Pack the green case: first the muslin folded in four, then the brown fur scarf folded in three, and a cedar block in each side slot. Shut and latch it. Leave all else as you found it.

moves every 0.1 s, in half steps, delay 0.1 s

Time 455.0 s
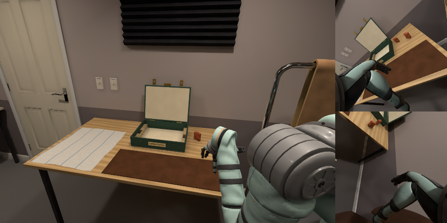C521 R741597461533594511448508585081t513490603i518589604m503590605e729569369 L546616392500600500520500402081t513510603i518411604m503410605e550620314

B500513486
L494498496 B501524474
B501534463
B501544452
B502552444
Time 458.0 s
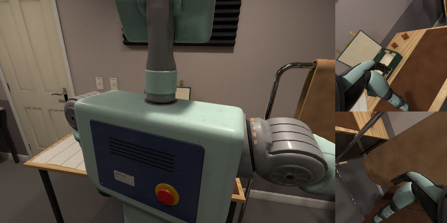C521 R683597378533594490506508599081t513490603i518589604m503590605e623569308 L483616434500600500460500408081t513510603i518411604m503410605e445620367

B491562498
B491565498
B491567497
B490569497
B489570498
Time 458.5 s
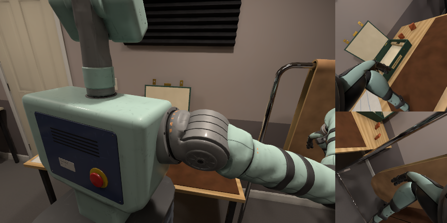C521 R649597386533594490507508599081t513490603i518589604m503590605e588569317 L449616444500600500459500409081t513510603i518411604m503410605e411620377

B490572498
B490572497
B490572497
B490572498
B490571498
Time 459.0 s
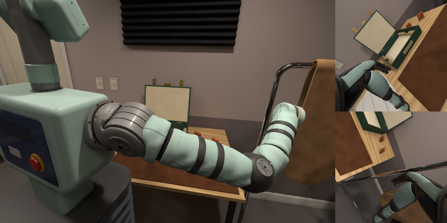C521 R610597396533594490508508599081t513490603i518589604m503590605e550569327 L411616455500600500458500409081t513510603i518411604m503410605e373620389

B490570498
B490568497
B490566497
B491565498
B491562498
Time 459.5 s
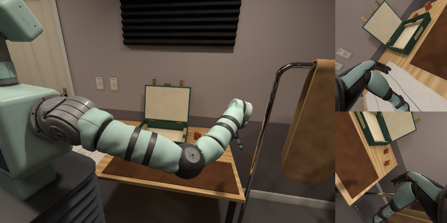C521 R573597405533594489509508599081t513490603i518589604m503590605e512570337 L375616466500600500457500410081t513510603i518411604m503410605e336620400

B492558498
B492555498
B492552498
B493548498
B494544499
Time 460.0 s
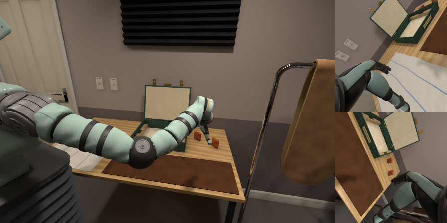C521 R543597413533594489509508599081t513490603i518589604m503590605e481570346 L346616476500600500457500410081t513510603i518411604m503410605e305620410

B495539499
B495535499
B496530499
B496525499
B497520499
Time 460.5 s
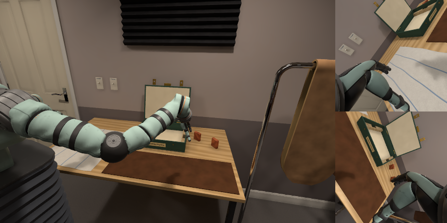C521 R524596418533594489510508599081t513490603i518589604m503590605e460570352 L327616482500600500456500410081t513510603i518411604m503410605e285620417

B498514499
B499509500
hold
hold
hold
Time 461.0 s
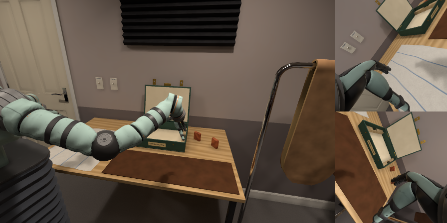C521 R519597420533594489510508599081t513490603i518589604m503590605e453570354 L322616484500600500456500410081t513510603i518411604m503410605e278620419

hold
hold
hold
hold
hold
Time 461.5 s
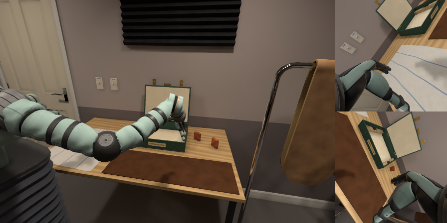C521 R519597420533594489510508599081t513490603i518589604m503590605e454570353 L322616484500600500456500410081t513510603i518411604m503410605e278620419

hold
hold
L506498499500504500500
L528502503500518500500
L559506505500536500500
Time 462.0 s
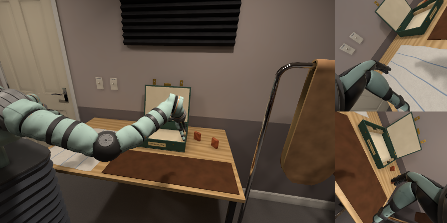C521 R520597420533594489510508599081t513490603i518589604m503590605e454570353 L324616484500600500453500412081t513510603i518411604m503410605e279620419

L587510504499552503500e506490563
L609514500497566503500e504482585
L618520496496578506500e509470601
L612526497495582509500e514458612
L596530504491580510500e516442622
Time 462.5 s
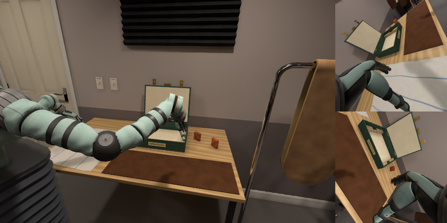C521 R520597420533594489510508599081t513490603i518589604m503590605e454569353 L352621484493600499412494453081t513510603i518411604m503410605e281616439

L572530521490572513500e518424625
L545520548489560514500e520406620
L519504579489542509500e518392612
L500480611491524504500e515380600
L486452637495508498500e513374586
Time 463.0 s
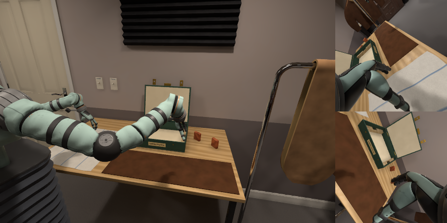C521 R520597420533594489510508599081t513490603i518589604m503590605e454569353 L366627498479598497402480507081t513510603i518411604m503410605e286593471

L475424653500494491500e509372570
L466400659509484485500e505378552
L461386650514478481500e503390536
L458382629515476480500e497404523
L459394605516480482500e497424512
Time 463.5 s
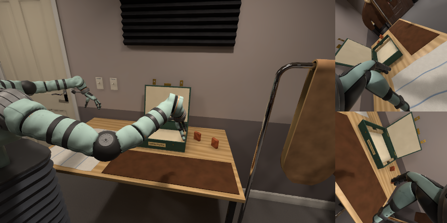C521 R520597420533594489510508599081t513490603i518589604m503590605e454569353 L358604539490599500401490497081t513510603i518411604m503410605e288560489

L466416576515484485500e497446508
L477448543509490492500e499470503
L489478516505496496500
hold
hold
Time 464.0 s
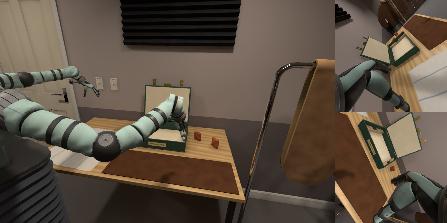C521 R520597420533594489510508599081t513490603i518589604m503590605e454570353 L353588553499600508401500486081t513510603i518411604m503410605e286547491

hold
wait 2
L494496496
L491496495
L494496496
L497496497
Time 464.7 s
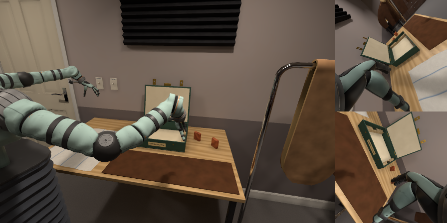C521 R520597420533594489510508599081t513490603i518589604m503590605e454570353 L352588553499600508401500486081t513510603i518411604m503410605e285547491

hold
hold
R493496505
R477498532503494503500
R445502583509484507500e501508537
R403502638516476511500e499512557
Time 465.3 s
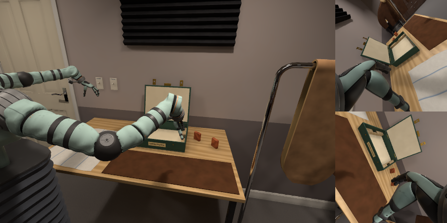C521 R516597425531595492506506600081t513490603i518589604m503590605e454570354 L352588553499600508401500486081t513510603i518411604m503410605e285547491

R353494684520466515500e497514582
R295480716522452521500e490512607
R235460722521442524500e483502625
R178442703519434524500e471488639
R134432657514426522500e459472647
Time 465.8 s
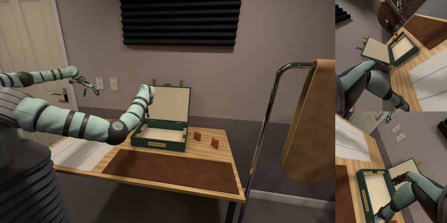C521 R461593480512598517466488593081t513490603i518589604m503590605e451572379 L353588553499600508401500486081t513510603i518411604m503410605e285547491

R116432589506422519500e449456642
R124446518497422514500e438446634
R162470455489428505500e430436620
R219496411483436496500e428434599
R286516388481444491500e428438579
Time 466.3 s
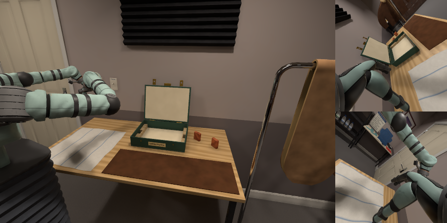C521 R363581489491599514416485552081t513490603i518589604m503590605e437559415 L352588553499600508401500486081t513510603i518411604m503410605e285547491

R352526390480456489500e440448557
R406526410484470489500e455462537
R449518437488482492500e470478522
R479508468494492496500e483488512
hold
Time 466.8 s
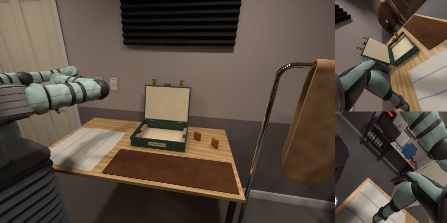C521 R333588465500600498403500525081t513490603i518589604m503590605e422545429 L352588553499600508401500486081t513510603i518411604m503410605e285547491

hold
hold
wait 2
R500498496
R502500495
R505498496
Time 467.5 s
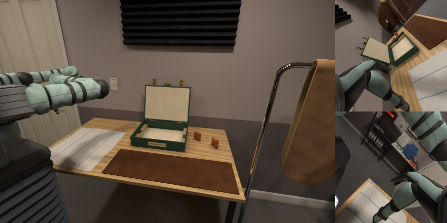C521 R333588465500600498403500525081t513490603i518589604m503590605e421545430 L352588553499600508401500486081t513510603i518411604m503410605e285547491

hold
hold
hold
R500500496 L500498496
R500506496e498512501 L500506496e508514499
R501516497e499520503 L500516496e509528500
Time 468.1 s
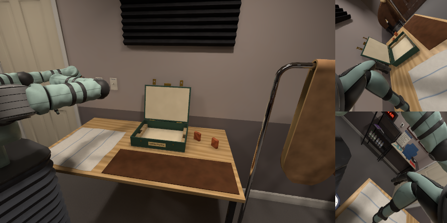C521 R334588465499600498403500525081t513490603i518589604m503590605e422545429 L352588553499600508401500486081t513510603i518411604m503410605e285547491

R501524497e500528504 L500524496e505540502
R501532497498500501500e502536506 L499532498e503548503
R501538497e502542506 L499538498e504552505
R499542498e502544506 L501542497e504552505
R499538498e503540507 L500538496e502548506
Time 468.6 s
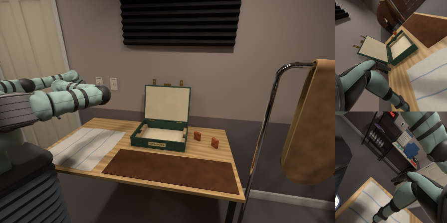C521 R334597465499600497403500525081t513490603i518589604m503590605e422553430 L352597553499600508401500486081t513510603i518411604m503410605e285559492

R501534497e503538507 L499534494e501544506
R500530496e505536507 L500528496500500500500e501540506
R500532496e503538507 L500532496e503542507
R501530497e503536507 L500530496e501542508
R501528497e504534509 L501528497e501540508
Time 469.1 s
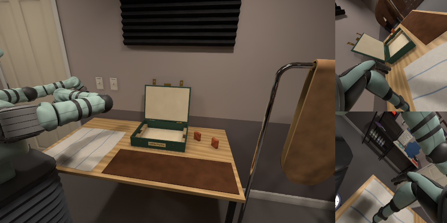C521 R333608465499600497403500525081t513490603i518589604m503590605e423564432 L352609553499600507401500486081t513510603i518411604m503410605e283572493

R501534497e504540509 L501534497e501544508
R501536497e504542509 L498536496e500546509
R501530497e504536509 L498530496498500501500e500542509
R501530497e505536511 L500530496e500542511
R501536497e506542513 L502536495e498548512
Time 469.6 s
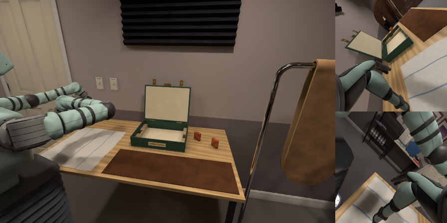C521 R334618465499600497403500525081t513490603i518589604m503590605e424574435 L352619554499600507401500486081t513510603i518411604m503410605e281584496

R501542497e506546513 L501542497e496554511
R501542497e506546513 L501542497e498554512
R501538497e506544513 L501536497e497550512
R500536496e506544515 L498536496e497550512
R500538496e506544515 L500538496e497552512
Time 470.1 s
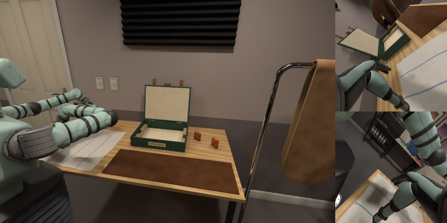C521 R334629465499600497403500525081t513490603i518589604m503590605e426585438 L352630554499600507401500486081t513510603i518411604m503410605e279598499

R501540497e505544515 L501538497e497550512
R499538498e505544517 L501536497e497550514
R499538498e505546517 L501538497e497552514
R501538497e507546517 L498540496e497552514
R500534496e507540517 L500534496e497548514
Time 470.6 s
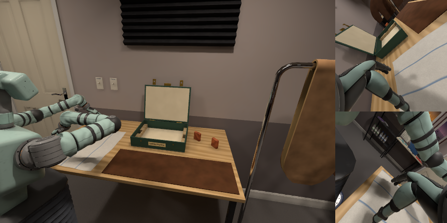C521 R334641465499600497403500525081t513490603i518589604m503590605e427597443 L352642554499600507401500486081t513510603i518411604m503410605e276612502

R500534496e505540517 L500532496e497546514
R500534496e505540517 L500532496e497546514
R501534497e506538519 L499530498e497546514
R501530497e506536519 L501526497e496544517
R500522496e504532520 L500518496502500499500e497540519
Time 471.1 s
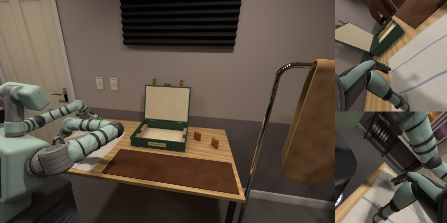C521 R334651465499600497403500525081t513490603i518589604m503590605e428607448 L352652553499600507401500486081t513510603i518411604m503410605e273625506

R500514496e504518514 L500510496e498528512
Re502504506 L498500496e502510506
L499492494
R499498494
hold
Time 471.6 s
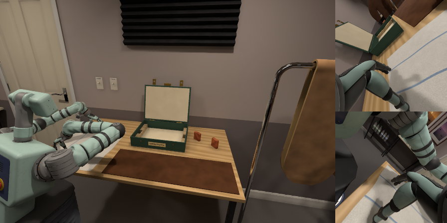C521 R333655465499600497403500525081t513490603i518589604m503590605e429610451 L352655553499600508401500486081t513510603i518411604m503410605e271630509

R500502500500500500500
Lm500501500
R501500497t500501500i500499500 L501502502t500499500i500501500
R500502496t500510503i500494502m500496501 L502502504t500490503i500506502m500504501
R500506496t500502501i500498501m500497500 L503506507t500498501i500502501m500503500
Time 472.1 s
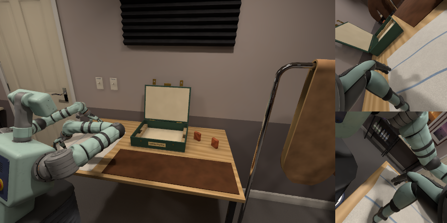C521 R333655465499600497403500525081t513490603i518589604m503590605e429610451 L352655553499600507401500486081t513510603i518411604m503411605e271630508

R500510496t500505501i500495501m500495500 L504512514t500495501i500505501m500504500
R499514494t500504500i500497500 L506514519t500496500i500503500m500504500
R499516494i500498500m500495500 L507514521502500499500i500502500m500505500
R499514494t500503500i500496499m500495500 L507514521t500497500i500504499m500504500
R501514493t500503500i500496499m500495500 L504514520t500497500i500504499m500505500
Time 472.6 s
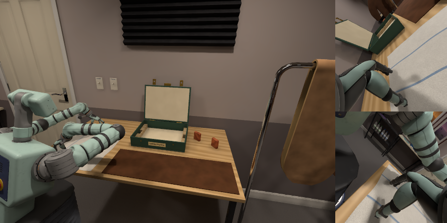C521 R333659464499600497403500525070t513498605i517580607m503583605e429613451 L353659558499600507401500486070t513502605i517420607m504417606e275632509

R501516493503498501500t500508500m500491500 L504514520t500492499i500504498m500504499
R499516494t500503500i500495499m500495500 L507514521t500497500i500505499m500505500
R499514494t500507499i500493499m500495499 L505512522t500494499i500507499m500509500
R499514494t500503500i500498500m500495500 L505514522t500496500i500504500m500506500
R499514494t500508500i500496500m500495500 L506514519i500505500m500505500
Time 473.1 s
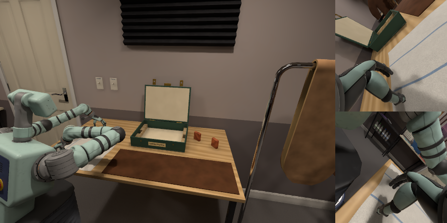C521 R333663463499600498403499524055t513505605i517571606m504574605e429617451 L354663565500600508401501486056t513495605i517429605m504426605e281633509

R499514494t500504500i500495500m500495500 L506514519t500495500i500504500m500505500
R499516494i500497500m500495500 L505514517502500499500m500505500
R500518496t500502500i500498500m500499500 L503518512t500496500
R500520496t500511499i500493499m500496500 L502520506t500493499i500506499m500502499
R500522496t500502500i500499500m500499500 L501520502t500499500i501500500m500501500
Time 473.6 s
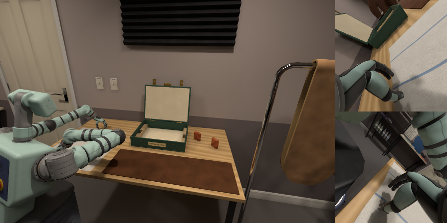C521 R333668462499600498403499524043t513511605i517567606m504567605e429621451 L356669571500600508401501487042t513489604i517434605m504434605e288633509

R501522497t500505499i500496499m500497499 L499520498i500499500
R501522497t500496500i500503500m499500500 L500520496
R501518497m500501500 L500516496t500501500
R501512497 L498512496
Rt500496501 L499514498
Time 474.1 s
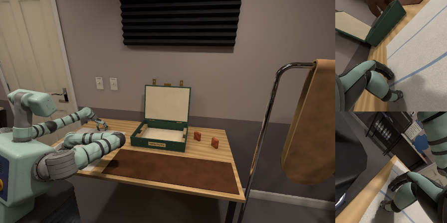C521 R333674462499600499403499524036t512516604i517564605m503565605e428625451 L356674571500600508401501486040t512487604i517435605m504434605e289635509

Rt501495501m500501501
Ri501503501 Li501499501
Rt501494501 Lt502500501
Rt502493501 Lt503499501
Ri501504500m500502501
Rt502492501 Li502498500
R502510499i501505500 L498512501
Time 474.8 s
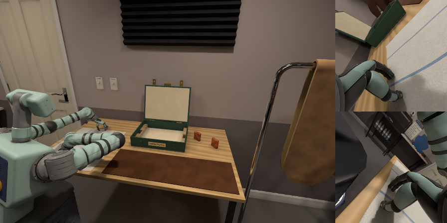C521 R333674462499600499403499524036t512516604i518564605m503565605e428625451 L356674571500600509401501486040t512487604i517435605m504434605e290636509

R502506499t502491501 L500508500t503499500
L499506498
Rm500503501 Lt503499500
Rt502491500i500498500 Li500498500
Rm500504501 Li500498501
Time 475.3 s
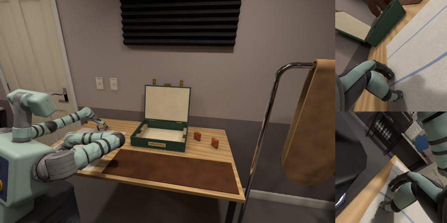C521 R333674462499600499403500524039t513514604i518568605m503564605e428625451 L356674571500600508401501486040t513487604i519435605m504434605e290635509

Ri499498500
Rt501497501i499498500m500500501 Lt501498500i500501500m500502500
Rt500503500i500495500m500496500 Lt500495500i500505500m500505500
Rt500504500m500496500
Rt500504500i500495500m500495500 Lt500495500i500505500m500505500
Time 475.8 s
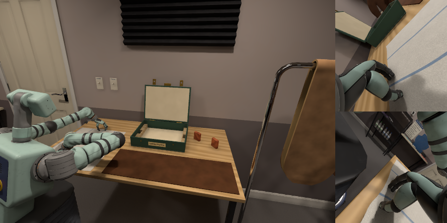C521 R333674462499600499403500524036t513514604i518564605m504562605e428625451 L356673571500600508401501486036t513486604i518436606m504438605e289636509

Rt500504500i500495500m500495500 Lt500495500i500506500m500505500
Rt500504500i500495500m500496500 Li500506500m500505500
Rt500505500i500495500m500495500 Lt500495500i500506500m500505500
Ri500495500m500496500 Lt500495500i500507500m500505500
Rt500505500i500495500m500496500 Lt500495500i500507500m500505500
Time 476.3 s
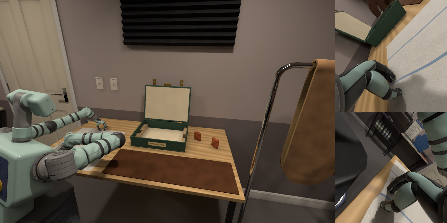C521 R333674462499600499403500524028t513516605i518558605m504555605e428625451 L356673571500600508401502486026t513482605i518442606m504445605e289636509

R500506500t500506500i500495500m500495500 Lt500494500i500507500m500505500
Ri500495500 Lt499494500i500508499m500505500
Rt500506500i500494500m500495500 Lt500495500i500509499m500505500
Rt500507500i500494500m500495500 Lt500494500i500508499m500505500
Rt500507500i500494500m500495500 Lt500494500i500506500m500505500
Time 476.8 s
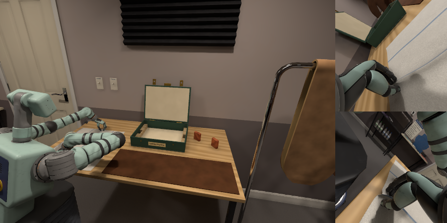C521 R333673462499600499403500524017t512520605i518550606m504548605e428625451 L356673571500600508401502486010t513474605i518451606m504453605e289636509

Rt500507500i500494500m500495500 Lt500494500i500506500m500505500
Rt501508499i500493499m500495500 Lt500493499i500506499m500505500
Rt501508499i500493498m500495500 Lt500493499i500507498m500505500
Rt501503499i500494498m500495500 Lt500495498i499503499m500501499
Rt501505499i500498500m500499500 Lt501487495i499507497m500504497
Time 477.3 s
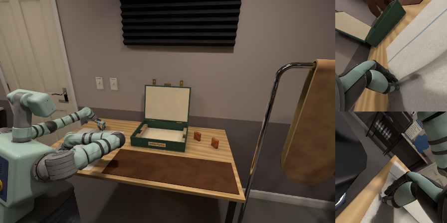C521 R333673462499600499403500524001t512527605i518541605m503541605e428625451 L356673571500600508401501486000t513470605i518458605m504459606e289636509

Rt501513496i499495498m500498498 Lt502479492i498512495m500507496
Rt502520493i498490496m500496497 Lt502476490i498514493
Rt503522492i498489495m501495497
Ri500488494 Lm501505497
Rt503522492m501494497
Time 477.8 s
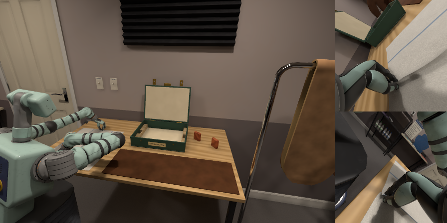C521 R333674462499600499403500524000t512528604i518539605m504540604e428625451 L356674571500600508401501486000t513468605i518458605m503462604e289636509

Rt503522492i498488494m500493497
hold
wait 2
R504494498499500503500 L502494499502500499500
R507480497 L507480497504500498500
R513454494 L513454494506500499500
